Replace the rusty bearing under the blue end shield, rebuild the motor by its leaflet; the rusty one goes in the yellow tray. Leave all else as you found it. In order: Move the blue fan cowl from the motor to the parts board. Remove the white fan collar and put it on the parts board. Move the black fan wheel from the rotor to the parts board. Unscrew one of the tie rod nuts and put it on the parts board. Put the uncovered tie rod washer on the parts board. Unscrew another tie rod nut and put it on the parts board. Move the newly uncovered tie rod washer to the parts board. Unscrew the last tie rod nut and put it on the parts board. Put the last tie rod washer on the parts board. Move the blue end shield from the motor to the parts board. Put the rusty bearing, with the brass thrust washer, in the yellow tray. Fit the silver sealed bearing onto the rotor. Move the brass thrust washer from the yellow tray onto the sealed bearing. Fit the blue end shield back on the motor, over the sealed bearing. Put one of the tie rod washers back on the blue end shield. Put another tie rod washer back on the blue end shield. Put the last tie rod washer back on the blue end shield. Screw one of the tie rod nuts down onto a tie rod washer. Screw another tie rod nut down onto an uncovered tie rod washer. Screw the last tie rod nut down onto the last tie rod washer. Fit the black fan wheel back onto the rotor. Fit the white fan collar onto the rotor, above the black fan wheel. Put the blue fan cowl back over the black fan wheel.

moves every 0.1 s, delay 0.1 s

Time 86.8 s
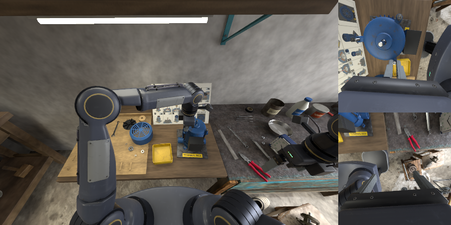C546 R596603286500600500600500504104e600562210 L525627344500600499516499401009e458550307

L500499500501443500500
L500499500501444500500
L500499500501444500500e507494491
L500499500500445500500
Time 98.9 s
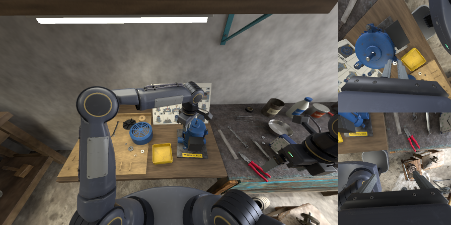C546 R596603286500600500600500504104e600562210 L525626344500600499420500439016e454556314

L499499499500556499500
L498500499500557500500
L498500499500545500500e495512510
L499499499500523500500
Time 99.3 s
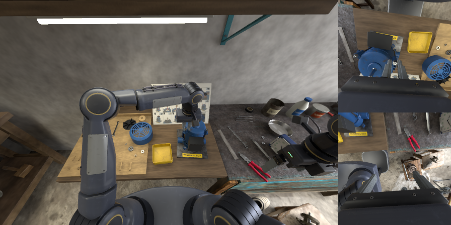C546 R596603286500600500600500504104e600562210 L525626344500600500401500514016e451560318

L499499499500506500500
hold
L499499498500500499484
hold
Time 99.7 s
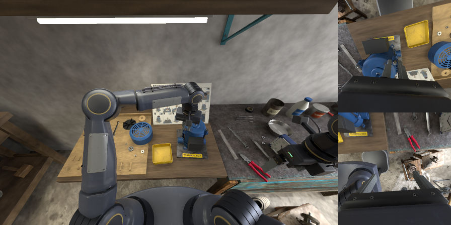C546 R596603286500600500600500504104e600562210 L525626344499600500403500525016e451561318

hold
L499500499
hold
hold
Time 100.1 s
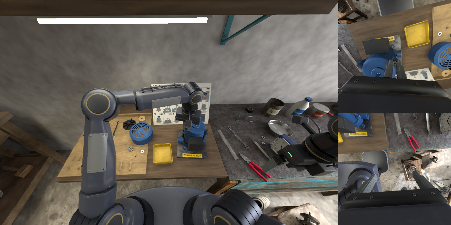C546 R596603286500600500600500504104e600562210 L525626344500600500403500525009e451561318

L499500499500488500500
L499500499500466500500
L499500499500450500500
L499500499500445501500
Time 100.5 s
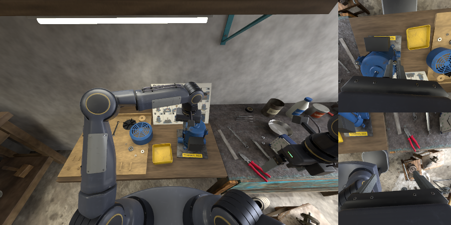C546 R596603286500600500600500504104e600562210 L525626344500600500400500495009e452558316

L499500499500444501500
L499500499500444500500
L499500499501444500500
L499500499500445500500e506492491
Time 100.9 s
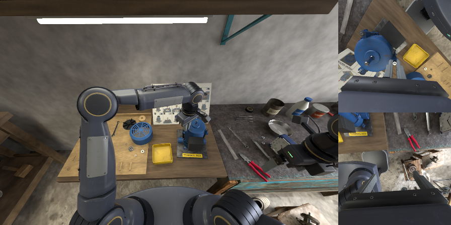C546 R596603286500600500600500504104e600562210 L525626344500600500435500424009e455553311

L499500499500444500500
L499500499500443500500
L499500499500444501500
L499500499500443500500
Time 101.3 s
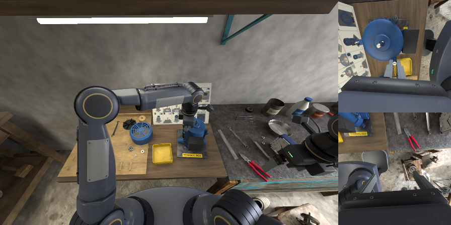C546 R596602286500600500600500504104e600562210 L525626344500600500509500400009e458550307

L499500499500444500500
L499500499500444500500
L499500499500444500500
L499500499500443500500e508495491
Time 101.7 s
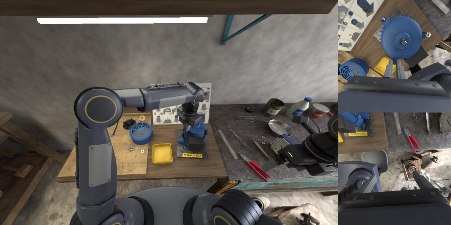C546 R596602286500600500600500504104e600562210 L525626344500600500578500438009e462546302

L499500499500444500500
L499500499500445500500
L499500499500444500500
L499500499500445500500
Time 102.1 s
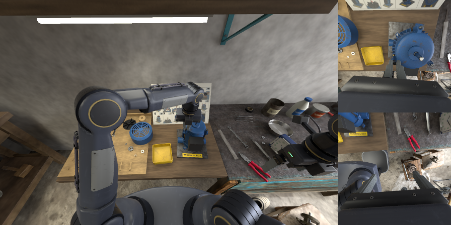C546 R596602286500600500600500504104e600562210 L525626344500600500599500513009e466544298

L499500499500444500500
L499500499500444500500
L499500499500444500500
L499500499500444500500
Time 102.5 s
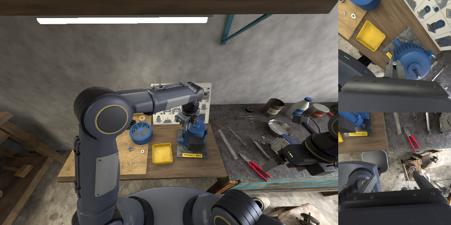C546 R596602286500600500600500504104e600562210 L525626344500600500559500581009e470542293

L499500499500445500500
L499500499500444501500
L499500499500456501500
L499500499501477500500
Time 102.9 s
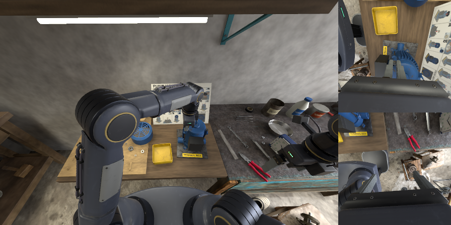C546 R596602286500600500600500504104e600562210 L525626344500600500484500599009e475542289

hold
hold
hold
L499500499500500500510
L500500499500500500507e498501504
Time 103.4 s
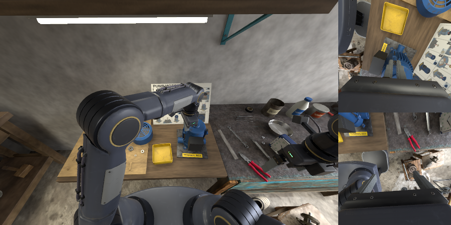C546 R596602286500600500600500504104e600562210 L525626344500600500473500596009e475541288

Le498501504
hold
L499499500500512500500
L499499499500534500500
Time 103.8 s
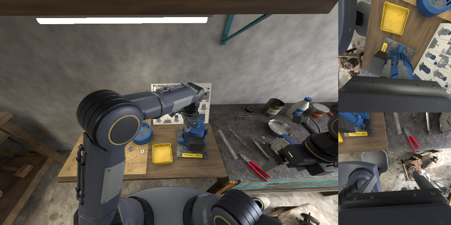C546 R596602286500600500600500504104e600562210 L525626344500600500479500598016e475542289

L498499499500550500500
L498499499500555500500
L499499500500556500500
L499500499499555500500
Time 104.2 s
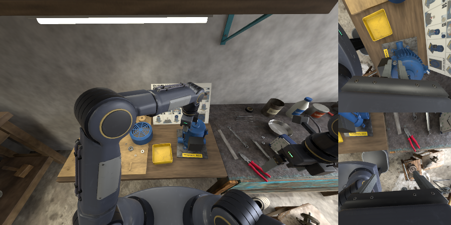C546 R596602286500600500600500504104e600562210 L525626344500600501551500586016e470542293

L499500499499557500500
L499500499500556499500
L499499499500557499500
L499499499500555500500
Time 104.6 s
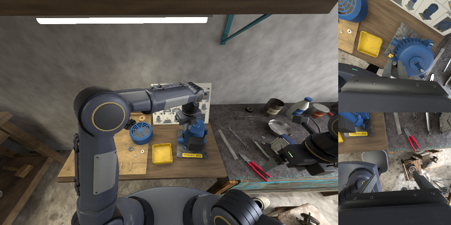C546 R596602286500600500600500504104e600562210 L525626344500600500597500522016e465544298

L499499499500556500500
L499500500500556500500
L499500499500556500500
L499500499500555500500
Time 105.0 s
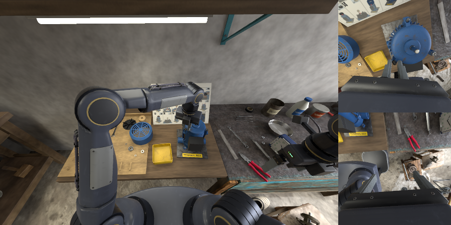C546 R596602286500600500600500504104e600562210 L525626344500600500584500445016e462547302

L499499499500556500500
L499499499500557500500e489509514
L499499499500557500500
L499500499500556500500
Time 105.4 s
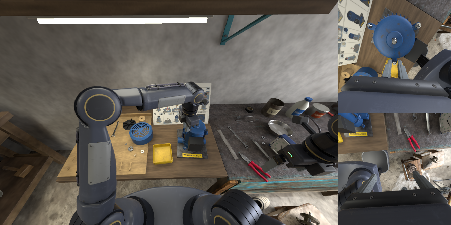C546 R596603286500600500600500504104e600562210 L525626344500600500518500402016e458550307

L499500499500555500500
L499499499500557499500
L499499499500556499500
L498499499500555500500
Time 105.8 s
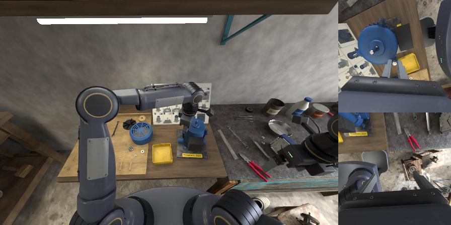C546 R596603286500600500600500504104e600562210 L525626344500600500442500418016e455554311

L499500499500556500500
L499500499500556500500
L499499499500556500500e493513511
L499499499500557500500
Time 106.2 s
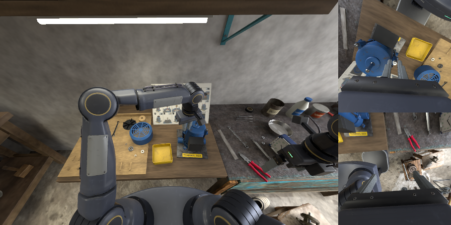C546 R596603286500600500600500504104e600562210 L525626344500600500401499485016e452558316

L499500499500545499500
L498500499500522499500
hold
L499499499
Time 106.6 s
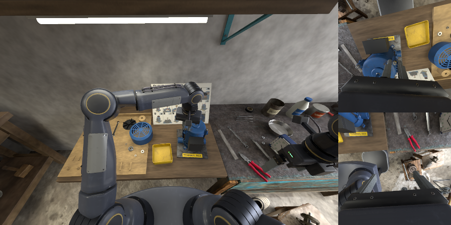C546 R596602286500600500600500504104e600562210 L525626344500600500403500526016e451561318

L499499499500499500484
hold
L499499499
hold
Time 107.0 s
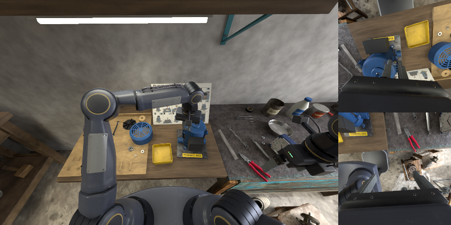C546 R596602286500600500600500504104e600562210 L525626344500600500403500525016e451561318

hold
hold
L499499499500488500500
L499499499500467500500
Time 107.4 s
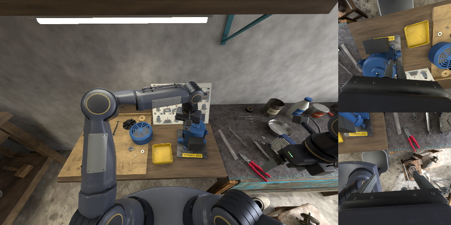C546 R596602286500600500600500504104e600562210 L525626344500600500403500523009e451561318

L499499499501451500500
L499499499501445500500
L499499499500444500500e506491491
L499499499500445500500
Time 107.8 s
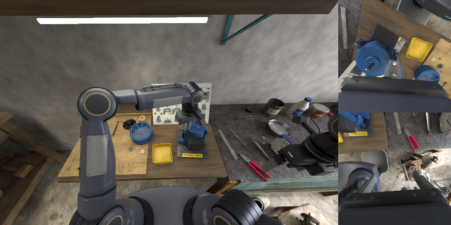C546 R596602286500600500600500504104e600562210 L525626344500600500415500447009e453556314

L500499499500445500500
L500499499500444500500
L500499499500443500500
L500499499500443500500
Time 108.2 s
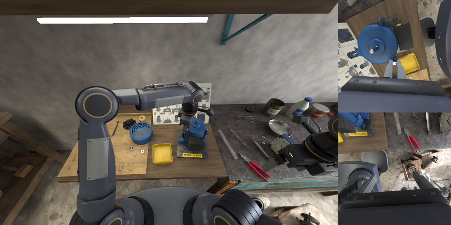C546 R596602286500600500600500504104e600562210 L525626344500600500480500402009e456551309

L500499499500445500500
L500499499500445500500
L500499499500445500500e507493492
L500499499500444500500
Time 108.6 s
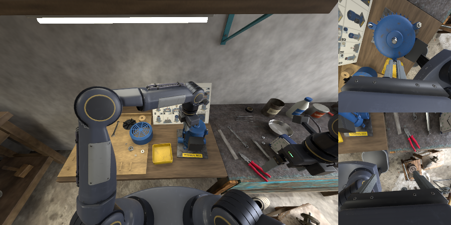C546 R596602286500600500600500504104e600562210 L525626344500600500556500417009e460548305

L500499499500444500500
L500499499501444500500
L500499499501444500500
L500499499500445500500
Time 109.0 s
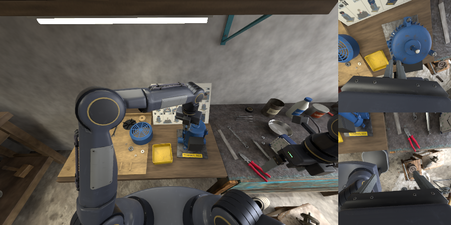C546 R596603286500600500600500504104e600562210 L525626344500600500599500483009e464545300

L499499499500444500500
L499499499500444500500
L499500500501444500500
L499500499501444500500
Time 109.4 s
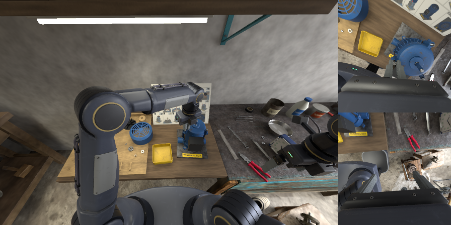C546 R596603286500600500600500504104e600562210 L525626344500600500581500558009e468543295

L499500499500443500500
L499499499500444500500e509498491
L499500499500443500500
L499500499500444500500
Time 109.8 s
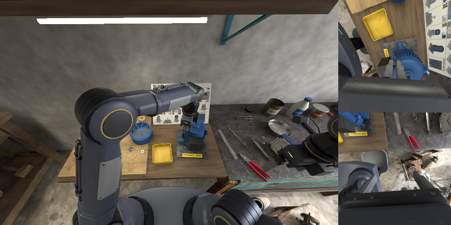C546 R596603286500600500600500504104e600562210 L525626344500600500512500599009e472542291

L499500499500457500500
L499500499500479500500
L499500499500494500500
hold
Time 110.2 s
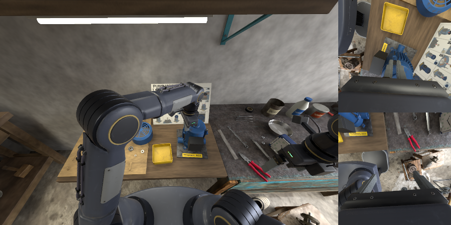C546 R596602286500600500600500504104e600562210 L525626344500600500473500596009e475542289

hold
L499500499500500500510
L499500499500500500507
hold
hold
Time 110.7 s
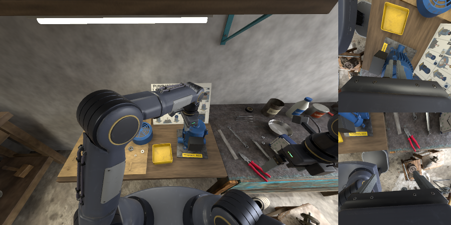C546 R596602286500600500600500504104e600562210 L525626344500600500473500596019e475542289

hold
hold
L499499500500512500500
L499499499500534500500
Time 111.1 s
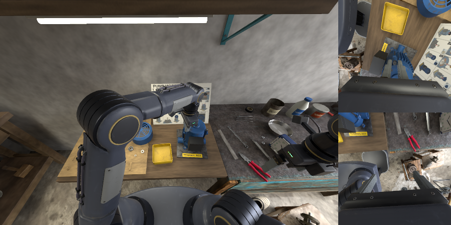C546 R596602286500600500600500504104e600562210 L525626344500600500478500598016e475542289

L499499499500550500500
L498499499500556500500
L499499500500556499500
L499499499500555499500
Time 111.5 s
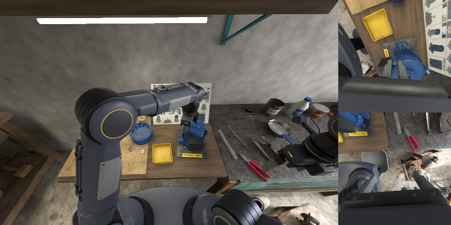C546 R596602286500600500600500504104e600562210 L525626344500600500551500586016e470542293

L499500499500556500500
L499500499500556500500
L499500499500557500500
L499499499500556500500
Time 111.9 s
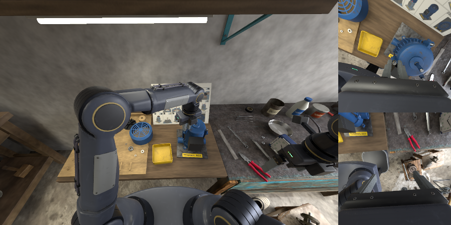C546 R596602286500600500600500504104e600562210 L525626344500600500597500523016e466544298

L499499499500556500500e488507513
L499499500500556500500
L498500500500555500500
L499500499500556500500
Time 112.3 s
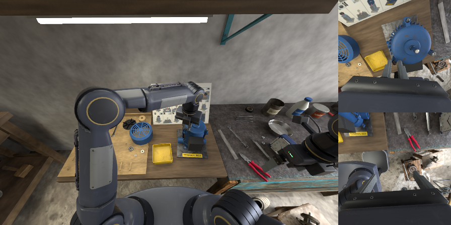C546 R596602286500600500600500504104e600562210 L525626344500600500584500446016e461547303

L499499499500556500500
L499499499500556500500
L499500499500557499500
L499500499500556500500
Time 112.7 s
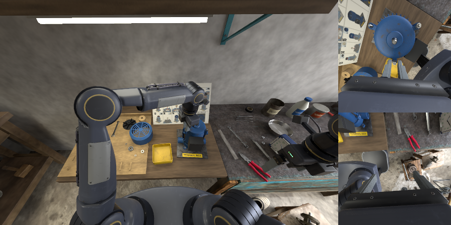C546 R596602286500600500600500504104e600562210 L525626344500600500518500402016e458550307

L499499499500556500500
L499499499500556500500
L499500499500557500500e491512513
L498500499500556500500
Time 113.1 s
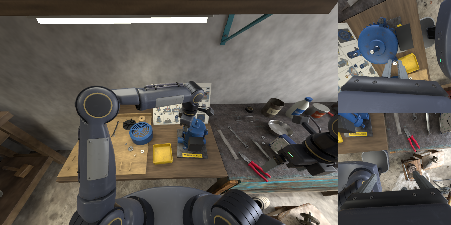C546 R596602286500600500600500504104e600562210 L525626344500600500451500413016e456552310

L499499499500557500500
L499499499500556500500
L499499499500556499500
L498500499500556499500
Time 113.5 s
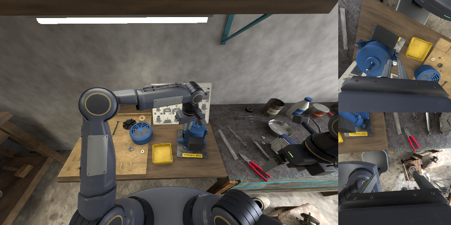C546 R596602286500600500600500504104e600562210 L525626344500600500401500485016e452558316

L499500499500544500500
L499499499500522500500
hold
hold
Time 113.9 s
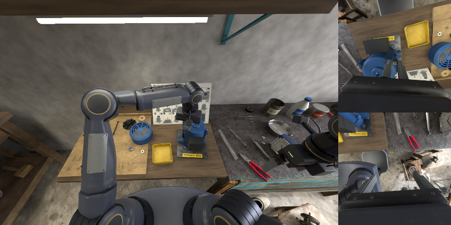C546 R596602286500600500600500504104e600562210 L525626344500600500403500525016e451560318

L499500499500500500484
hold
hold
hold
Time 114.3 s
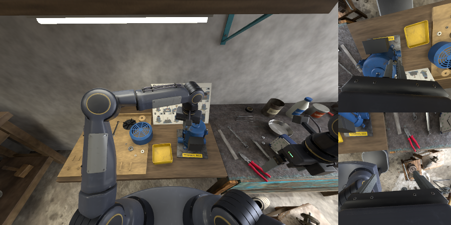C546 R596602286500600500600500504104e600562210 L525626344500600500403500525009e451560318

hold
hold
L499499499501487500500
L499499499501465500500e502494495
L499499499500449500500
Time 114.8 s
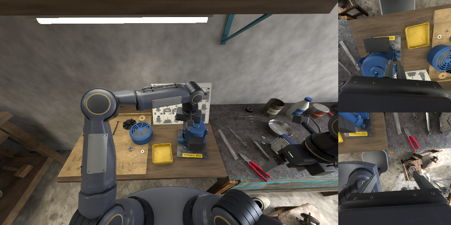C546 R596602286500600500600500504104e600562210 L525626344500600500400500504009e452559317

L499499499500443500500
L499499499500442500500
L499499499500443500500
L500499499500441500500
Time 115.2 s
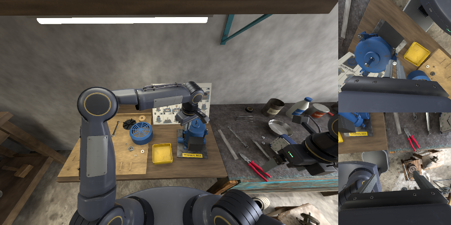C546 R596602286500600500600500504104e600562210 L525626344500600499430500429009e454554312

L500499499500442500500
L500499499500442500500
L500499499500441500500e507492490
L500499499500443500500
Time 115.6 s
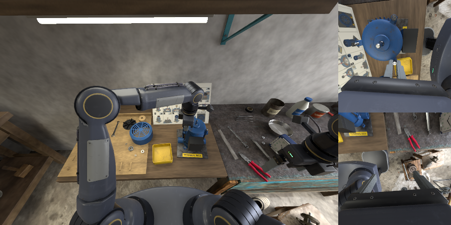C546 R596602286500600500600500504104e600562210 L525626344500600499506499400009e457550308

L500499499500443500500
L500499499500443500500
L500499499500441500500
L500499499500441500500
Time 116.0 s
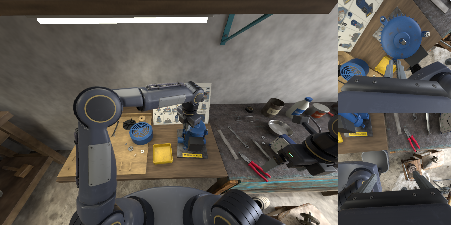C546 R596602286500600500600500504104e600562210 L525626344500600500577500437009e461547303

L500499499500441500500
L500499499500441500500
L499499500500441500500e509495491
L499499500500441500500
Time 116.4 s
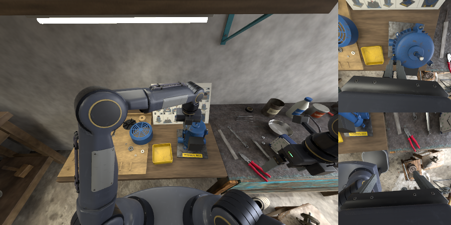C546 R596602286500600500600500504104e600562210 L525626344500600500599500515009e465544298

L499499500501442500500
L499499499501443500500
L499499499500442500500
L499499499500441500500
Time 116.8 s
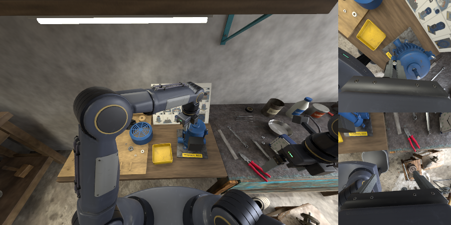C546 R596602286500600500600500504104e600562210 L525626344500600500556500583009e470543294

L499499499500441500500
L499499499500441500500
L499500499500442500500
L499499499500455501500
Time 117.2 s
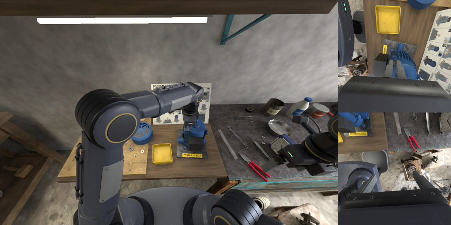C546 R596602286500600500600500504104e600562210 L525626344500600500474500597009e475541289

L499497499500477501500
hold
L499498499
hold
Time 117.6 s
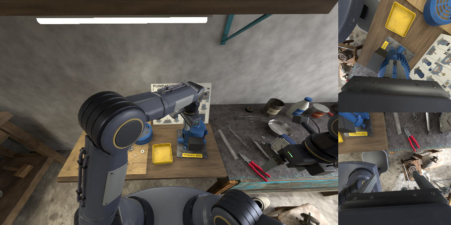C546 R596602286500600500600500504104e600562210 L525625344499600500455500589009e477541287

hold
L498490500
L494481500500503499500
L477483503500512499500e477493499
L458492506500522500500e466491501
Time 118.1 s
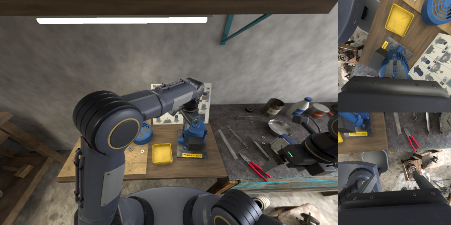C546 R596602286500600500600500504104e600562210 L521620344500600500461500592009e472540287

L445499508500529500500
L444502507500531500500
L443506507500532500500
L444510508500532500500
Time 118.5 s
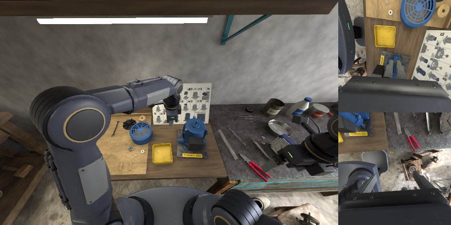C546 R596603286500600500600500504104e600562210 L499621348500600500504500600009e456537287

L445515508500531500500
L446519507500531501500
L448522507500531500500
L449524507500531500500
